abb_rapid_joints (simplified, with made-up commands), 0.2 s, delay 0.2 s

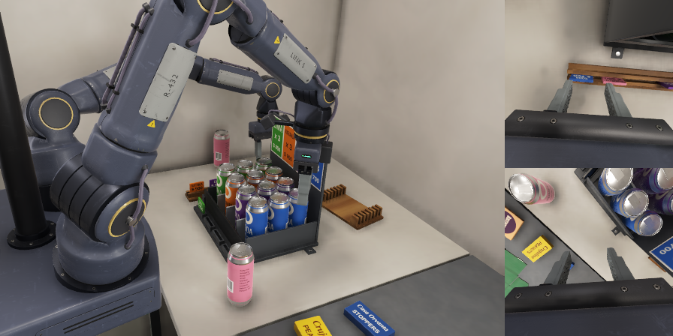R joints -21 27 -23 100 -12 55 -126, 463 -220 1040, 0 0 -100, 73 69 0, 55. L joints 10 73 30 44 -45 74 -82, 660 169 909, -2 -11 -99, -99 15 1, 50. Torso joints 591. Base. Camera -62 -770 1467, 52 73 -45, 83 -56 4
T_ROB_R: MoveAbsJ [-21.0,27.3,-22.9,100.1,-12.0,54.9,-126.2], v10, fine, tool0;
T_ROB_R: g_MoveTo 55.3;
T_ROB_L: MoveAbsJ [10.1,72.7,30.5,44.1,-45.1,73.6,-81.9], v10, fine, tool0;
T_ROB_L: g_MoveTo 49.7;
Set_torso [591.1];
Set_base [0.0,0.0,0.0];

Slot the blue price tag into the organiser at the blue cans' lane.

T_ROB_L: MoveAbsJ [8.7,75.1,30.2,39.4,-45.1,74.6,-83.2], v100, fine, tool0;
